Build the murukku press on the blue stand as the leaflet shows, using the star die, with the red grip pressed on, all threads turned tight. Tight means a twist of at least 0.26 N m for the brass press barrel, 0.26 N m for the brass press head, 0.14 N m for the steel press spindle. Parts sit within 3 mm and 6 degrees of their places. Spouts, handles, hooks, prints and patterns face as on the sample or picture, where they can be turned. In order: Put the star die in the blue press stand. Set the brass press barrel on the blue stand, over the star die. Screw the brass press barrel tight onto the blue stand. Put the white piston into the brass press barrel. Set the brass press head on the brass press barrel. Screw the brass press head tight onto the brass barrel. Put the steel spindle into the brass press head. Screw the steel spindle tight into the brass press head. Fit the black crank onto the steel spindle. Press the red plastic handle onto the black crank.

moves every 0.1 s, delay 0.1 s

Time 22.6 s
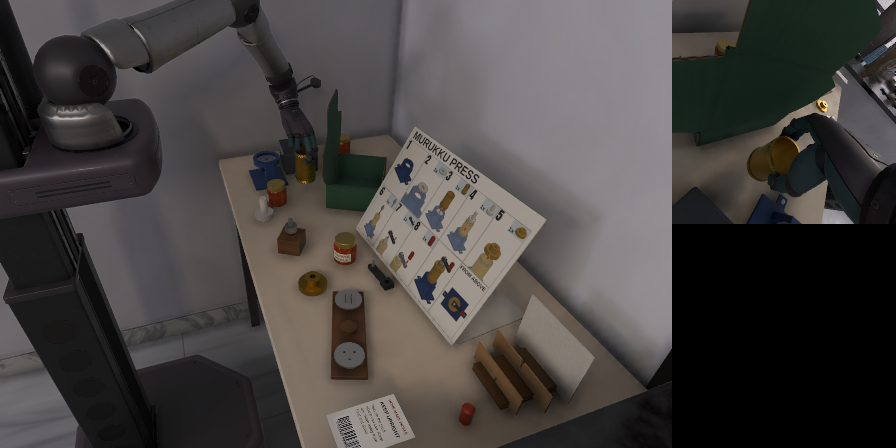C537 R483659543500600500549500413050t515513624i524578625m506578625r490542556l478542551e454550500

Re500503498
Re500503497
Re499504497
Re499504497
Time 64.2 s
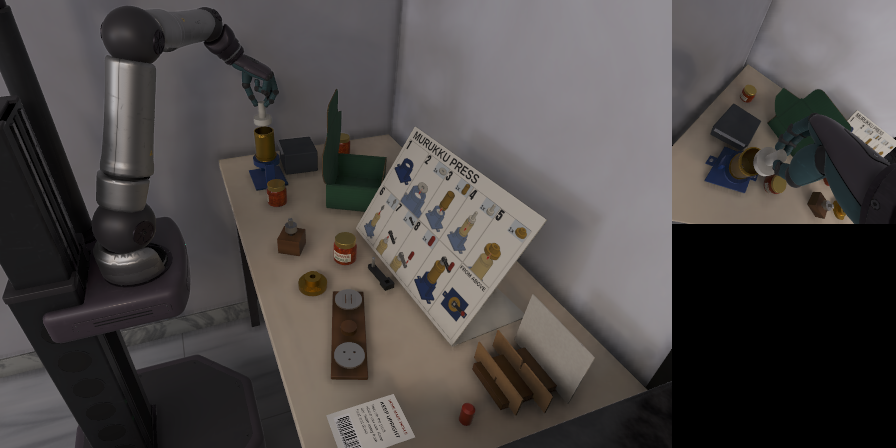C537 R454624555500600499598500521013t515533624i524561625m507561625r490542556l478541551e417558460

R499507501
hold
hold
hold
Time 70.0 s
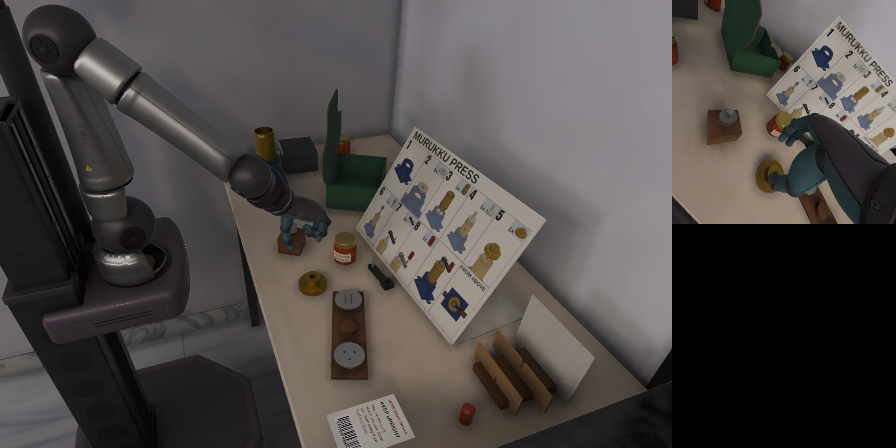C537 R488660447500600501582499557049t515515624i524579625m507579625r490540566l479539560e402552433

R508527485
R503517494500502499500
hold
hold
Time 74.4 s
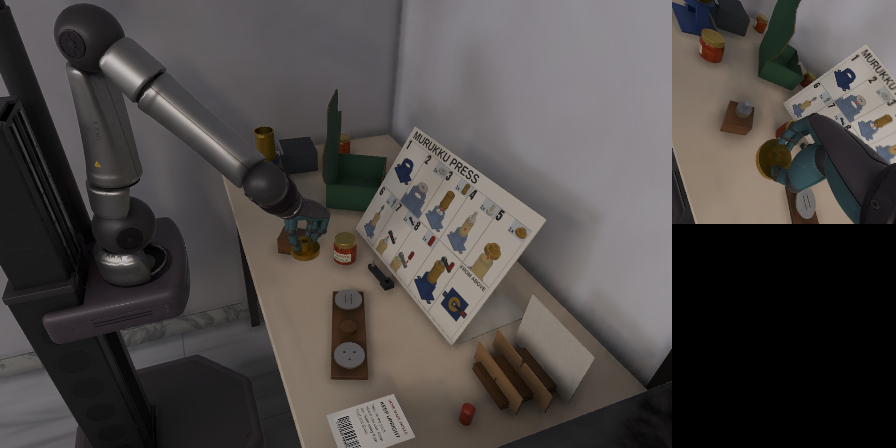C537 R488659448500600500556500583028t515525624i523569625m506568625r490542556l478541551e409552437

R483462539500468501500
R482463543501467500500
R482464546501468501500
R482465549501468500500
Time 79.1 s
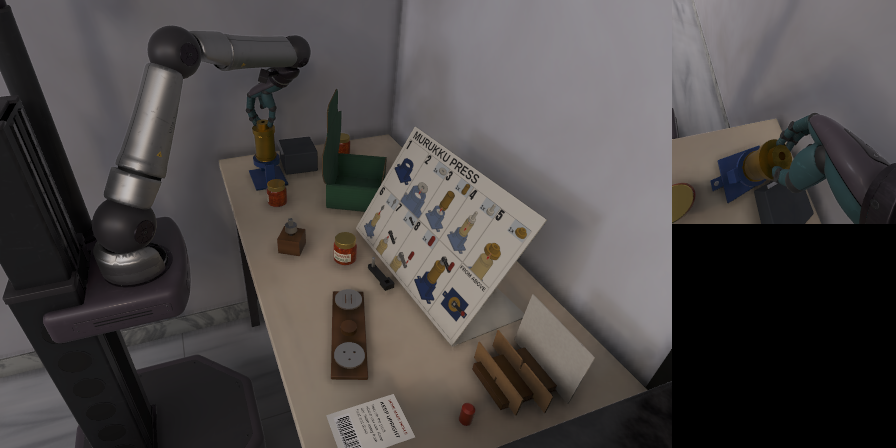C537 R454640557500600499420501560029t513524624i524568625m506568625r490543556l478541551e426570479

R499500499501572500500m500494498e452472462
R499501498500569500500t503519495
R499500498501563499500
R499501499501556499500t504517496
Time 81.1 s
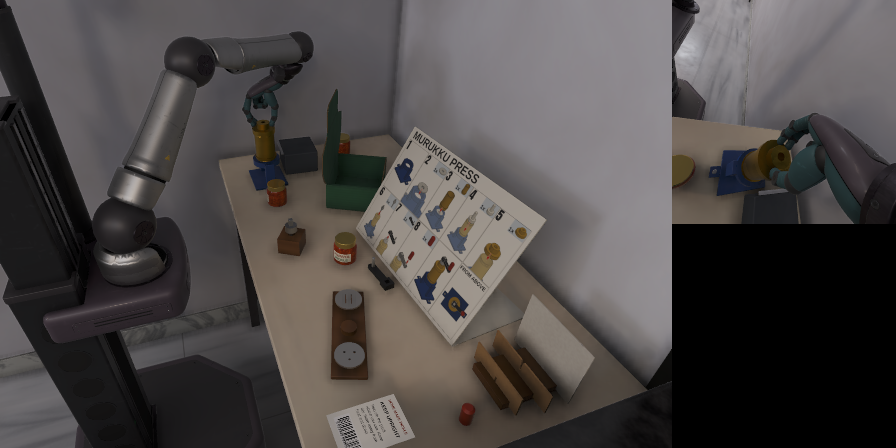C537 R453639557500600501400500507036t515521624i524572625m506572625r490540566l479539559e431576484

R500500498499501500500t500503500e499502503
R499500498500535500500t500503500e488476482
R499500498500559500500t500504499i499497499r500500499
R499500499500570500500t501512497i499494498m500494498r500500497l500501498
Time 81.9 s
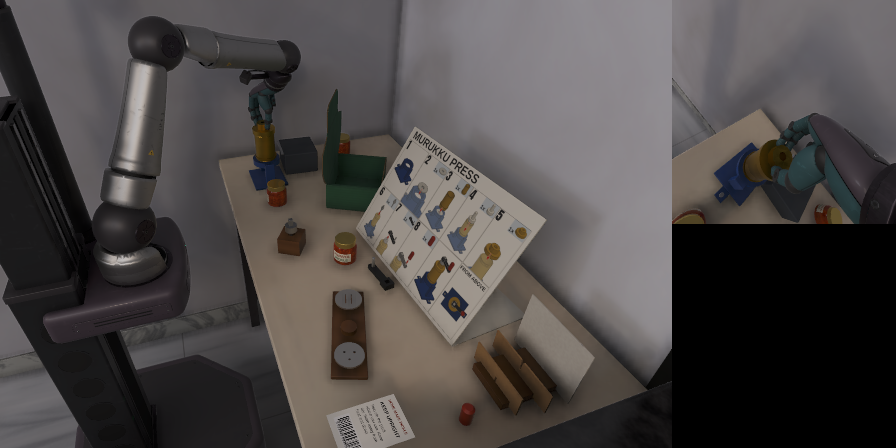C537 R453640557500600499446501584028t515524624i524567625m506568625r490540563l479539557e421564472

R500499498501565499500r500500497l500500498
R500499498501558499500r500500497l500500498
R500500498500552499500e458497496
R500499499500542499500t501512497i499493498m500493498r500500499
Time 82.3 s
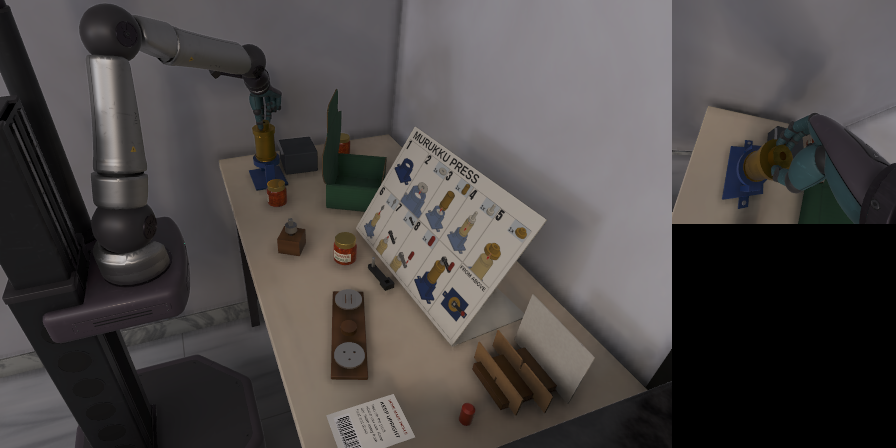C537 R453640557499600500513500599028t515525624i524568625m506569625r490540560l479539554e406557462

R500498499500526499500t500501500i500499500m500499500r500500501l500500501
R500498499500504499500t500498500i500502500m500502500
R500499498499480499500t500496500i500504500m500504500
R500498498499462499500t500494500i500506500m500505500r500500502l500500502
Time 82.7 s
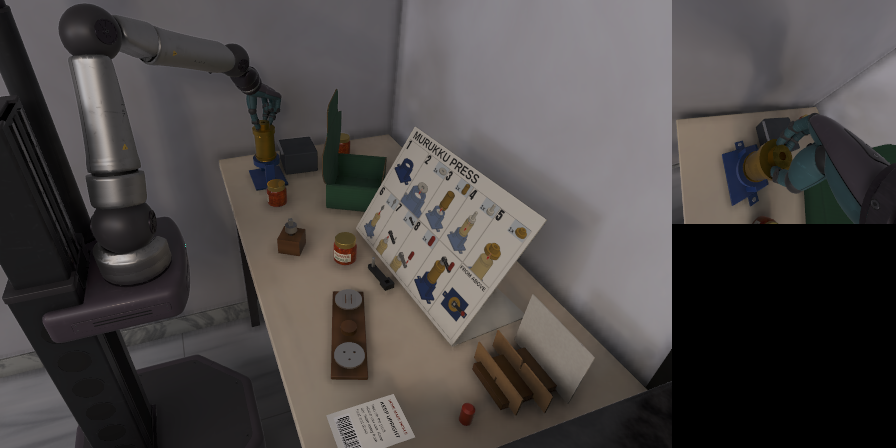C537 R453640557500600500545500589032t515523624i524570625m506571625r491540560l479539555e396557463

R500498499500450500500i500506500m500505500r500500503e538503504
R500497500501443500500r500501503l500500504
R499498501501437500500i500501500r499501503l501499502
R499498501501432501500m501500500r500500502l500500502
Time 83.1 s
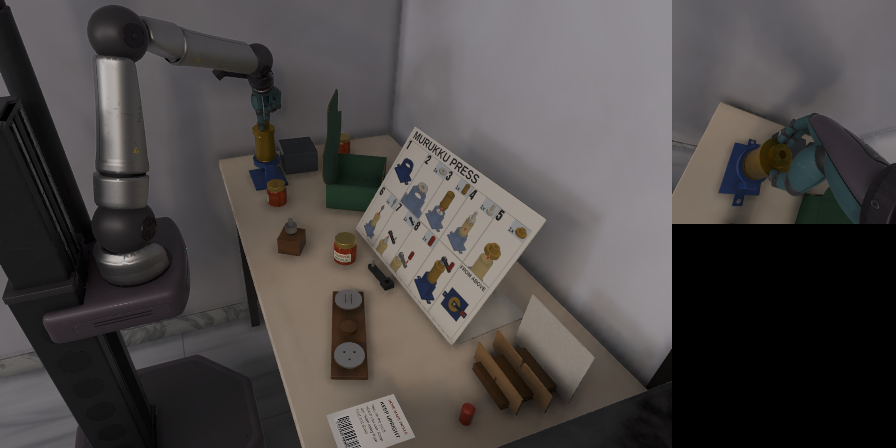C537 R454640557501600499488501599043t515518624i524576625m506576625r491540563l478539557e408558463

R499499500501429501500r500500502l500500502e546530540
R500499499501427501500r500500502
R499500498500426501500t500504501i500495500m500495500
R500500498499426501500
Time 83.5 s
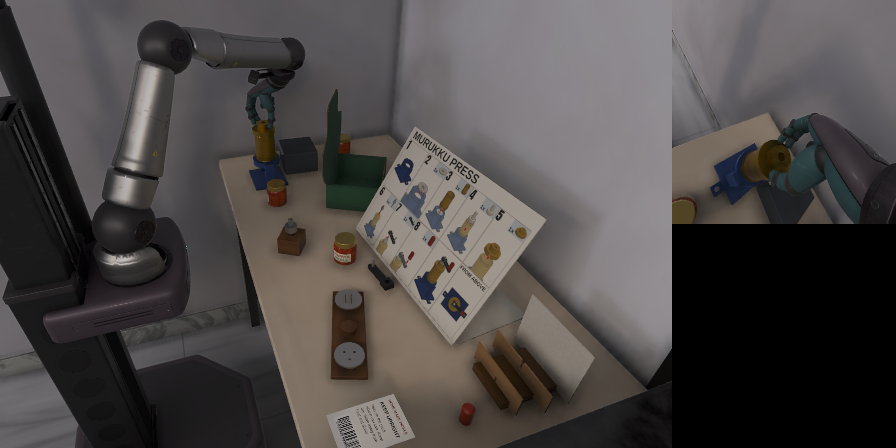C537 R453640557501600500417501556043t515518624i524576625m507576625r490540566l478539560e423566475

R500500498499434501500t500504500i500495500m500495500
R500500498499456501500t500505500i500495500m500495500
R499500498499478501500t500503500i500499500m500499500
Rt501509498i499496499m500496499r500500498l501500498
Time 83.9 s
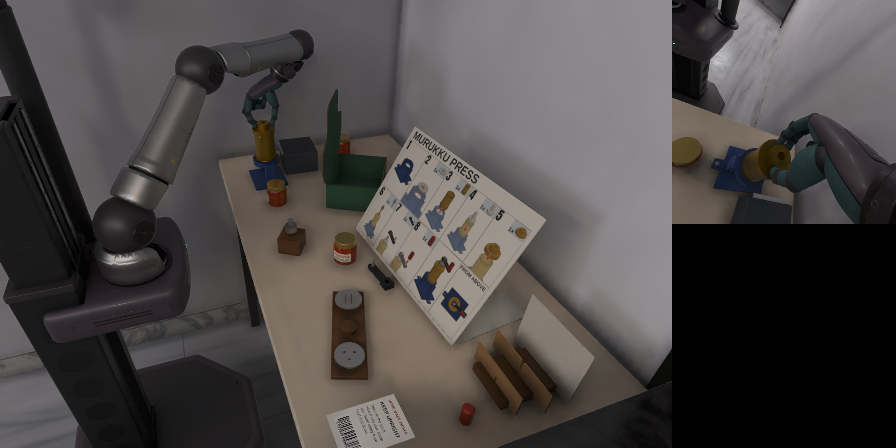C537 R453640557500600500400500490032t515523625i524570626m506570625r490540566l478539560e434581488

R500500498t501517496i499492498m500493497r500500497l501500497
Rt502522493i499489497m499490496
Rt502523493i499489497m499490496r500500497l501500497
Rt502523493i498488497m500489496r500500497
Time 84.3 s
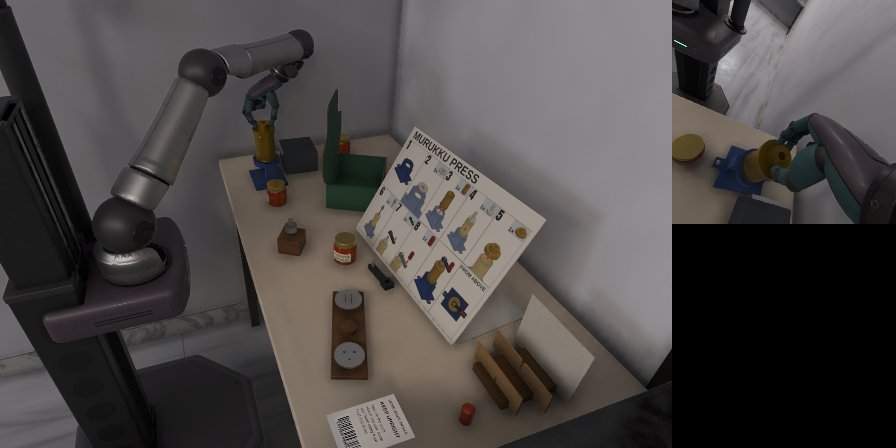C537 R454640557500600500401500487029t515525624i524569625m506569625r490540563l479539557e435583490

R499499498500507500500l501500498e495495498
R499499498500529499500r500500497l500500498
R499499498500552499500m500490497l500500498
R499499498501567500500t504521494i499490497r500501497l500500498
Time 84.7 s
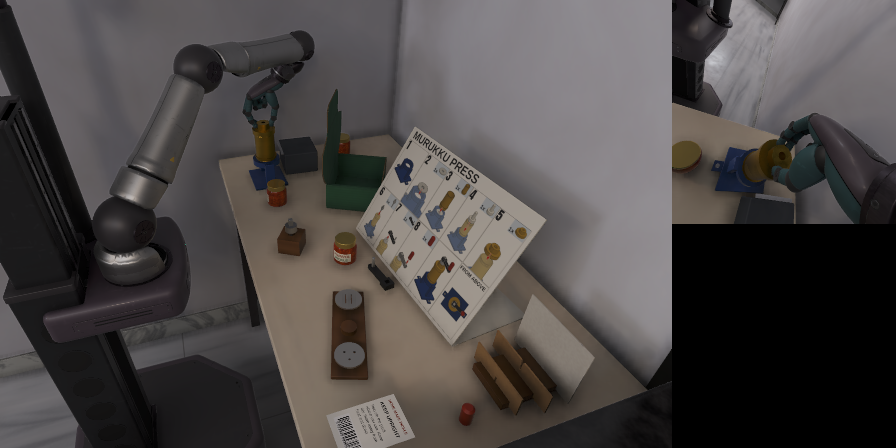C537 R454640557500600499400500506028t514525624i524568625m506569625r490540560l479539554e433581488

R499499499501572500500e463455456
R499499499501573500500t505519495i499491498m499491497r500501498l500501498
R499500499501572500500t505518495m499492497
R499500498501571500500t504518495i498492498r499501499
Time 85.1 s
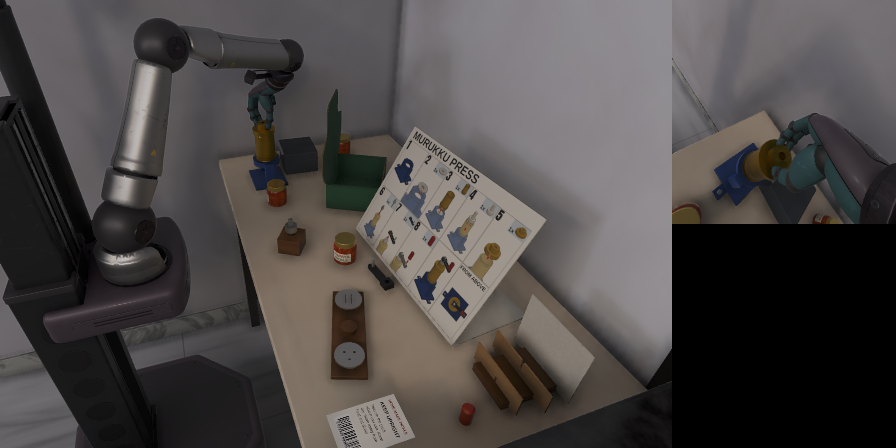C537 R453640557500600499431501572028t514525624i524568625m506569625r491541558l479539553e422565474

R499500498501568499500t504517495m500493498r499501499l500501499
R499499498500561499500e456488480
R499500499500555499500t504520494i499489497m500491497r500501499l500501499
R499499499501548499500t503516496i499491498m500492498
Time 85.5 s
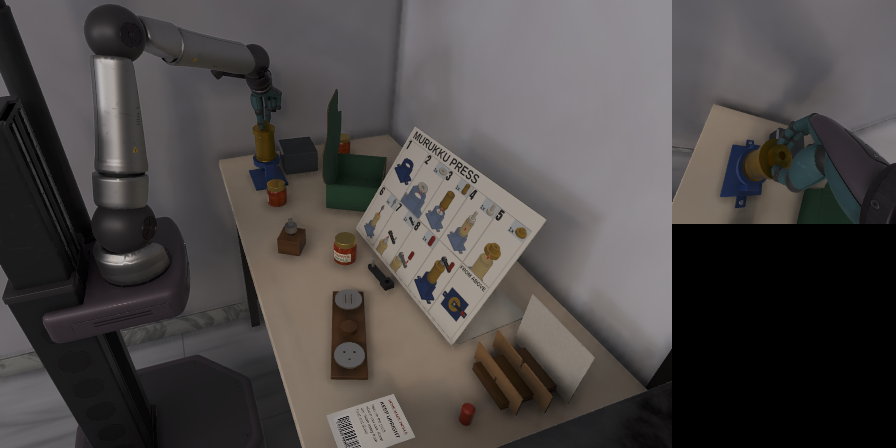C537 R454640557499600499513501599029t514526624i523570625m506569625r490542556l478541551e407557462

R499499499501533499500t501505499i500497499m500497499
R499498499501515499500t500499500i500501500m500501500r500499501l500499501
R499499499500489499500t500496500i499503500m500503500
R499498499499469500500t500495500i499505500m500505500
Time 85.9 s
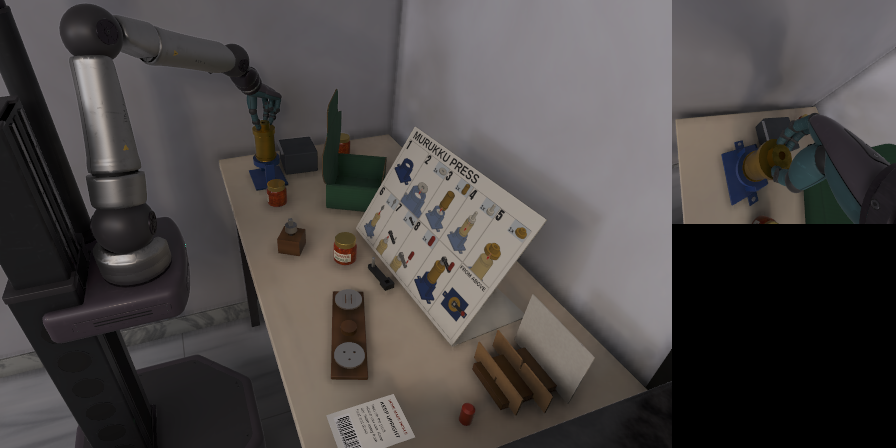C537 R453640557500600500547500588031t514524624i524571625m506570625r490542556l478541551e397557462

R500498499500455500500t501494500i500505500m500506500r500500503l500500503e535501502
R500498500500446500500i500504500r500499503l501499503
R499498500501440500500i500501500m501502500r500501505
R499498500501434501500r500499505l501499505
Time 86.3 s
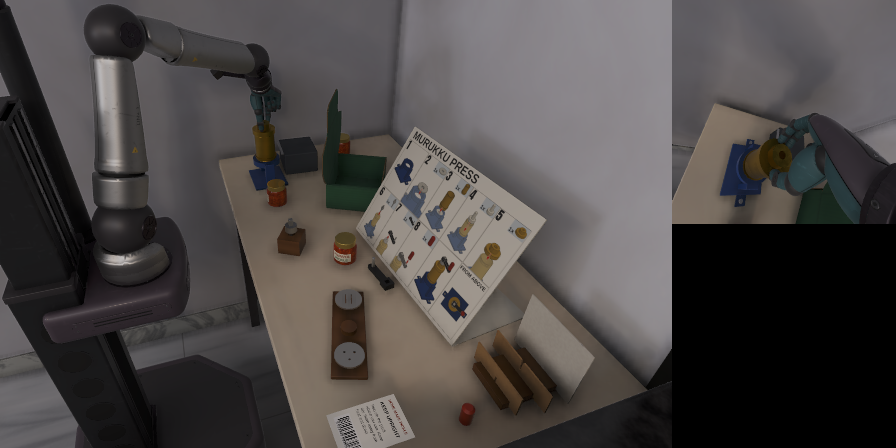C537 R453640557500600499504501600042t515519624i524576625m506576625r490541559l478540554e407557462

R500498500501430501500m500499500e546527536
R500499499501428501500r500499503
R500500499500427501500t500503500i500497500m500497500r500500503l500500502
R500500498500427501500t500504500i500496500m500496500r500500502
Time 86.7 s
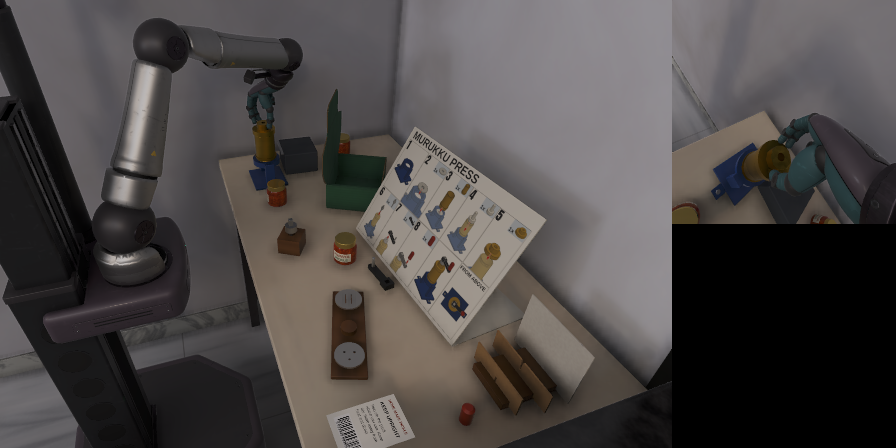C537 R453640557501600500423501563043t515518624i523576625m506576625r490540564l479539559e422565473

R500500498499428501500i500496500m500496500e530552549
R500501498499446501500t500503500i500496500m500496500
Rt500503500i500496500m500496500
R499501498499508500500i500496500m500496500
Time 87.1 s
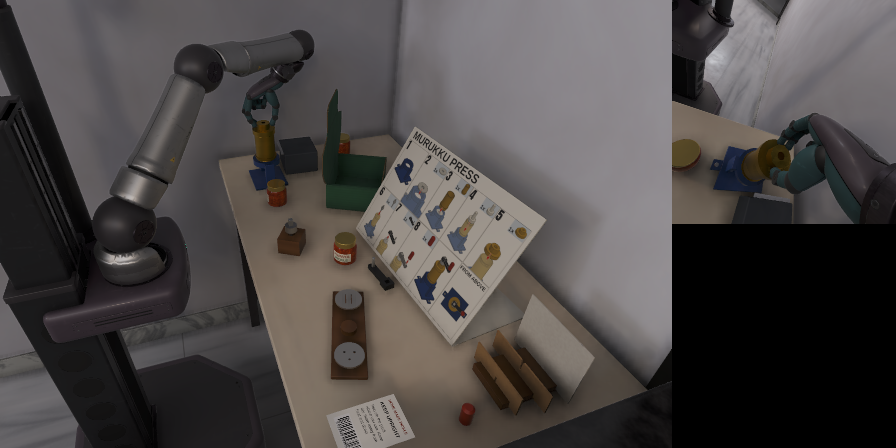C537 R454640557500600501400500492034t515521624i523571625m506571625r490540566l478539560e434580488

R499500498500541500500t500500501
R499500498500562500500t501507499m500498499r500500499l500500499e476457461
R499500498500571500500t503517496i499494498m500494498r500500497l501500497
R500499499500573500500t503523494i499491498m500491497
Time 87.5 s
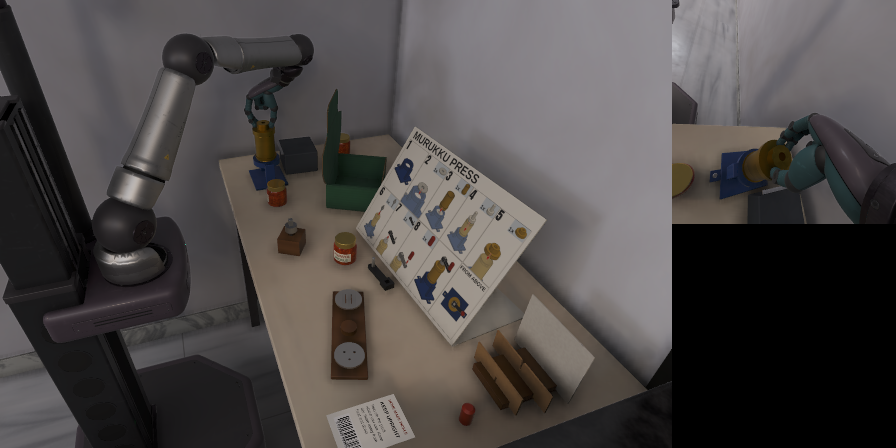C537 R453640557500600500407500537031t514523624i524569625m506569625r490540566l478539559e431574482

R500499499500573500500t503523493i499490497m500490496r500500497
R500499498501571500500t503523493r500500497l501501497
R499499498501568499500t503525493i498488497m499487496e453478468
R499499498501562499500r500500497
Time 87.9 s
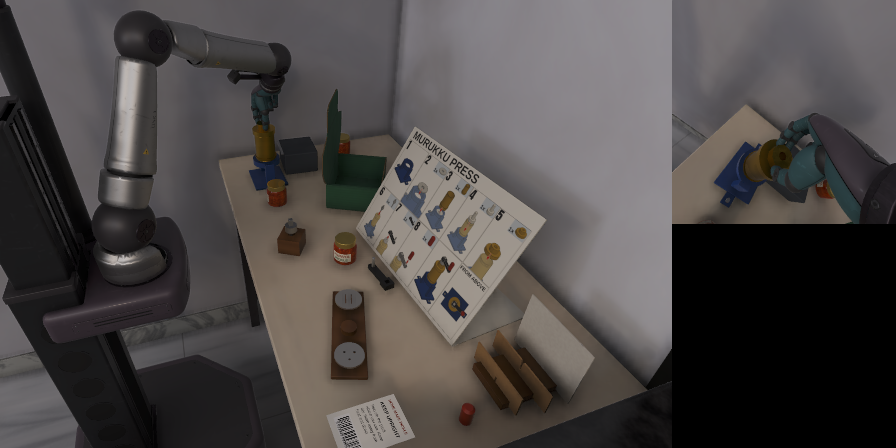C537 R453641557499600499469500595028t515525624i524568625m507568624r490540562l479539555e417561468

R499499499500556499500r500500497l500500498
R500499499500551499500t502521494m500488496l500500498
R500499499500541499500t501511497i499494498m500493498r500500499l500500499
R499498499501525499500t499500500i500499500m500499500r500500502l500500501
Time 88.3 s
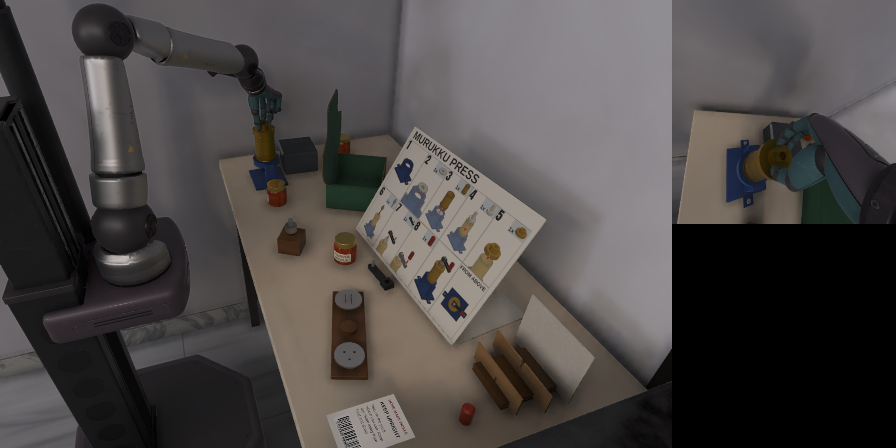C537 R453640557499600500535501594028t515525624i524568625m506569625r491540559l479540553e403557462

R500498499500502499500t500498500i500502500m500502500r500500502
R500498498500478500500t500496500i500504500m500504500e517499499
R500498499499461500500t500494500i500507500m500506500r500500502l501500502
R500498499500449500500t500494500i500506500m500507500l501499502
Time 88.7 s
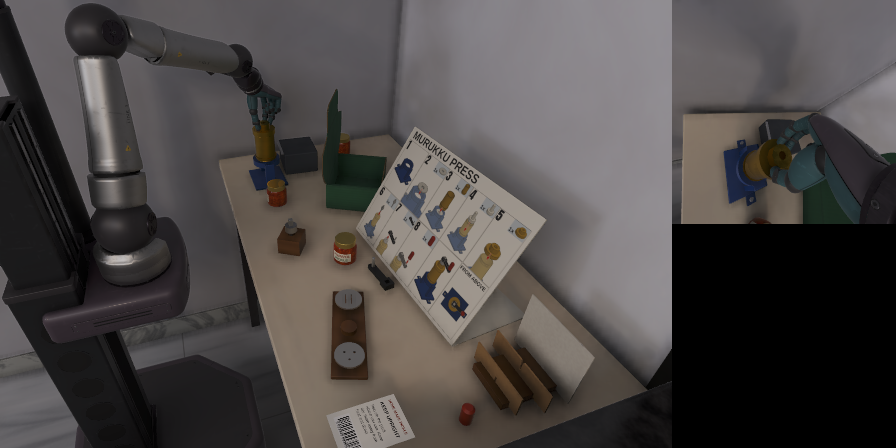C537 R453640557500600499534501594035t515522624i524572625m506572625r491540560l479540554e400557462

R499498500501443500500t500497500i500503500m500503500r500500502l500499503
R499498500501437501500r500500502
R499498500501432501500e545523532
R500499500501429501500r499500502l500500502
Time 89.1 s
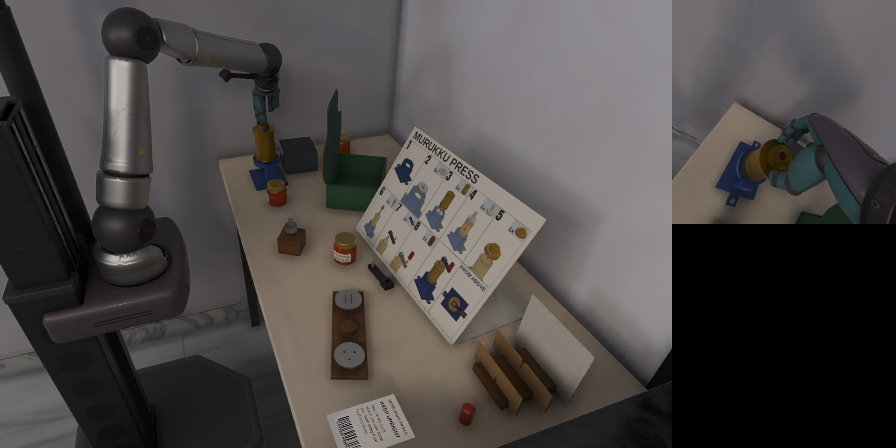C537 R453640557501600499466501594043t515518624i524576625m506576625r491540563l479539557e413559465

R500499499501427501500
R500499498500426501500t500505500i500495500m500495500r500500502l500500502
R500499498500426501500e535551549
R500500498499436501500i500495500m500495500
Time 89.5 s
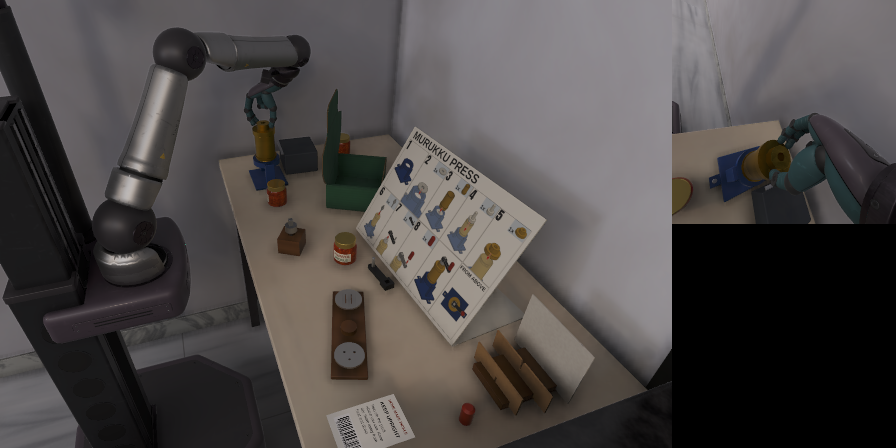C537 R453640557501600500411501545041t515519624i524575625m506575625r490540565l478539559e429570478

R499501498499458501500t500504500i500495500m500495500
R499501498
R499500498499494500500t500502500i500499500m500499500
R500500498t501512498i499495499m500495498r499501498l501501498
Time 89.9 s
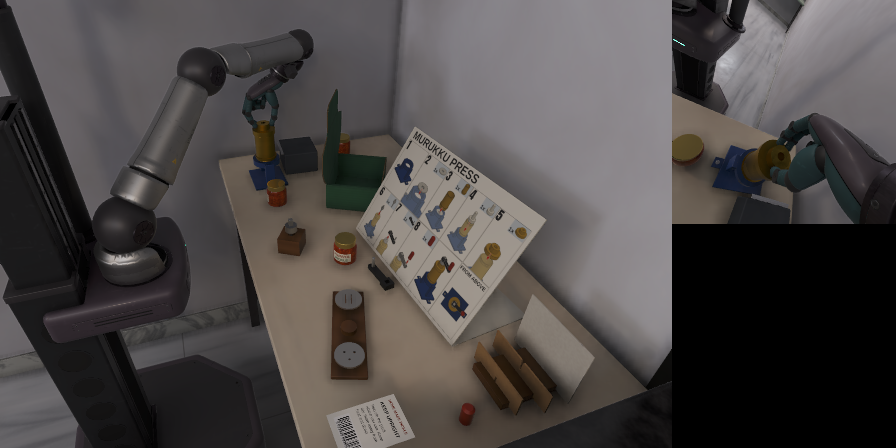C537 R453640557500600501401500487032t515523624i524570626m506569626r491540566l478539560e435582489

Rt502521494i499490497m500491496r500500497
Rt502525492i499488496m500489495l501500497
Rt502525492i499486496m500487495r500500497l501500497
R499500498500509500500r500500497
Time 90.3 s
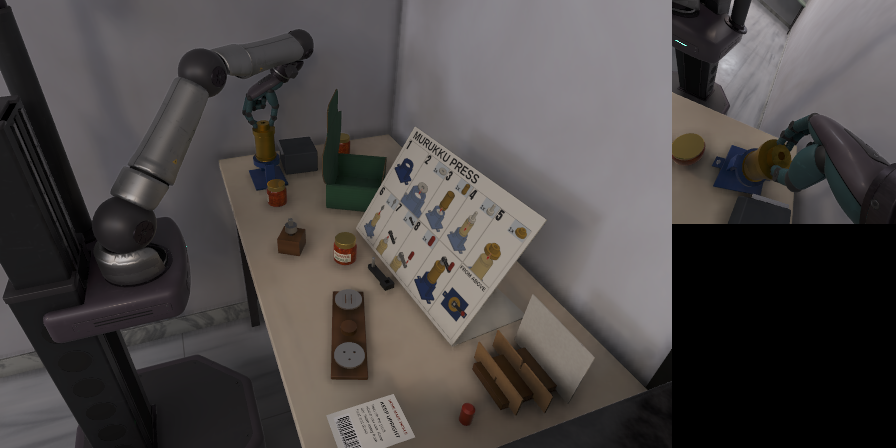C537 R454640557500600500401500487028t515525624i524569625m506568625r490540563l479539557e435583490

R499500498500532500500m500488496r500500497l500500498
R499500498500554500500r500500497l500500498e482461466
R499500498501568500500t505523493i498489497l500500498
R499500498501572500500t506521494i498490498m499489497r500501497l500501498
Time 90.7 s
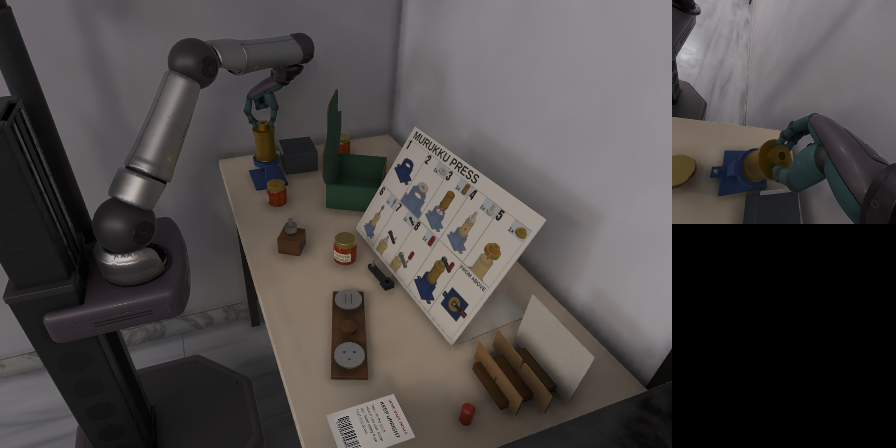C537 R453640557500600499404500527028t512525624i525568625m506568625r491540559l479539554e433577484

R499500498501573500500t506520495m499490497l500501498
R499500498500572500500t506519495i498491498e453467461
R499500498500569500500t505517496m500492498r499501499l500501499
R499500498501566500500t505516496i498492498l500501499
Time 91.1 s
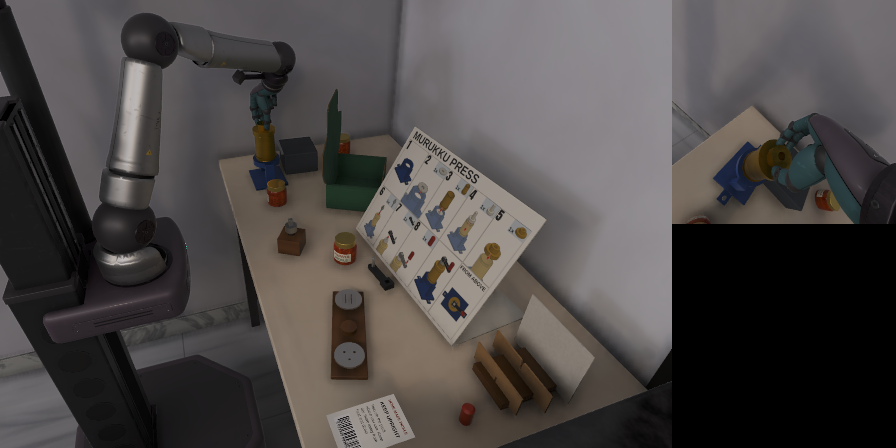C537 R454640557500600499459501591028t514525624i524569625m506568625r491541557l479540552e419562469

R499500498501560499500t505515496i499492498m500493498r499501499
R499500498501554499500t504514497r500502499l500501499
R498500499500548499500t503510498i499494499m500494499r500501500e459499501
R498499499501533499500t500503500i499498500m500498500
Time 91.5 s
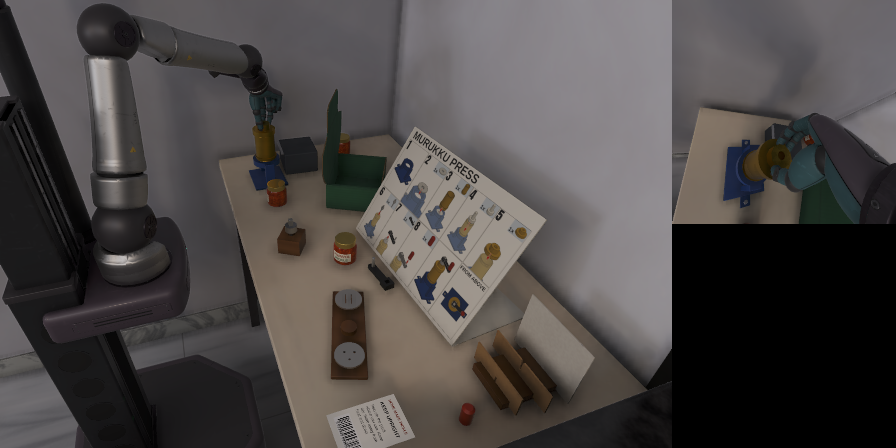C537 R454640557499600500528501596029t515525624i524569625m506568625r490542556l478542551e405557461

R498499499500515499500t499499500i499501500m500501500r500499501l500499501
R499499499500490500500t500497500i500503500m500503500
R499499499499470500500t501495500i500505500m500505500r500499500
R500498499500456500500t501494500i500506500m500506500r500500503l500500501
